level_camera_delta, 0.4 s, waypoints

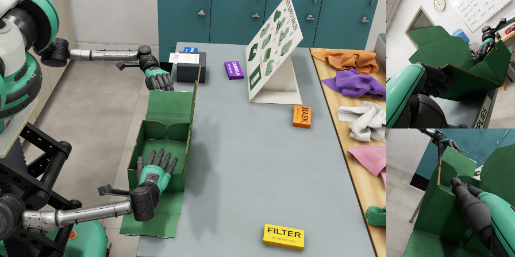R -106 910 942, -6 88 48, 22 -46 86, 29, tips 55 104 74, 27 142 99, 5 154 102, -18 145 97, -41 128 78. L -99 858 1304, 24 70 -67, -25 71 65, 61, tips 15 -9 124, 21 -85 125, 4 -85 126, -13 -85 122, -27 -87 109. Base. Camera 1719, 1 60 80, 100 -2 0

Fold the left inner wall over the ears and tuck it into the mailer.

R498513500500500501503t506496502i499501497m500501500r499500500l499500497 L508463454501522500500i500500500m500500500r500500500l500500500 B500500500
